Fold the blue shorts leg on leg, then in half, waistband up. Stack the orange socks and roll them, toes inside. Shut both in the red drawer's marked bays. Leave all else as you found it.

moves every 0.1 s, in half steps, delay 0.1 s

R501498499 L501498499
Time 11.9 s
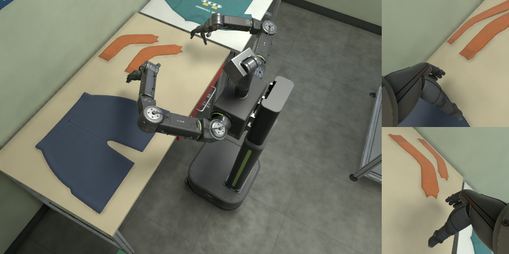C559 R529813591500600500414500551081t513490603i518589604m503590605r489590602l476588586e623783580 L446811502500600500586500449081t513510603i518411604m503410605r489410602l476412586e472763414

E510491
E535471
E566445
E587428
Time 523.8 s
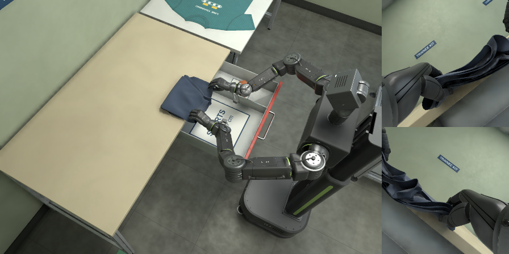C559 R547833515425564518439423519001t514533604i518549604m503544606r490541603l476542591e658793530 L523833468440564549552577463004t516467604i517450605m503451605r489453602l477453592e564789370

R542500477497500490500t501519492 L544500476496500491500
R542500477497498490500 L544500476496500491500
R543502478497498490500 L542500477494500492500e498488483
R543504478497500490500 L542502477494500492500
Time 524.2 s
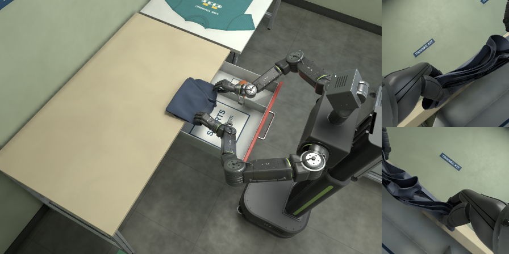C559 R554833511429568517435427520000t514533604i518549604m503544606r490541603l476542591e662791533 L530833464443568547556573461004t516467604i517450605m503451605r489454602l477453592e564788366

R541508479496500488500 L540506478493500490500
R540512478495500487500 L541510479492500488500
R540516478495500487500e512492505 L540516478492500488500
R540518478495500487500e509492504 L541520479492500488500
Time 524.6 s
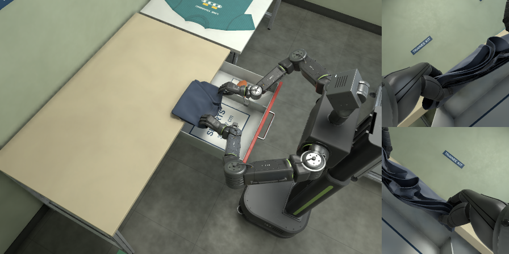C559 R561834508433572516431431521000t514534604i518549605m503544606r490541603l476542591e666790534 L536834460446572544559569459004t516467604i517450605m503451605r489454602l477453592e564787363

R538522478495500487500 L540522478492500488500
R537522479495500487500 L539524480492500488500r500501500
R537524479495500487500 L537524479492500488500e500498496
R537524479495500485500 L535524480491500487500
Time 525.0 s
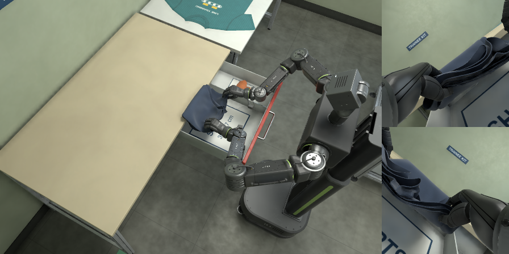C559 R568839504439578513425438523000t514534604i518549604m503544606r490541603l476542591e668789535 L544839456452578540564562455004t516467604i517450605m503451605r489454602l477453592e564788361

R535526480496500484500 L533526481491500487500
R533528481496500484500 L533528481491500487500
R531530482496500484500 L533530481491500487500
R531532482495500485500 L531530482490500485500
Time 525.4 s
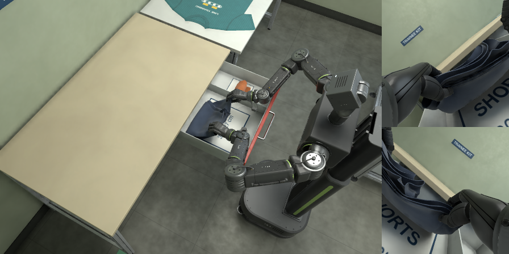C559 R574844500447584511420446525000t514534604i518549604m503544607r490541603l476542591e669790535 L550844453458584536569555452004t516467604i517450605m504451605r489455602l477453592e564788360

R532532484494500483500e497498499 L530532485490500485500
R530532485494500483500 L530532485490500485500
R527528487496500484500 L529530486491500487500
R524528486496500484500 L525528487491500487500
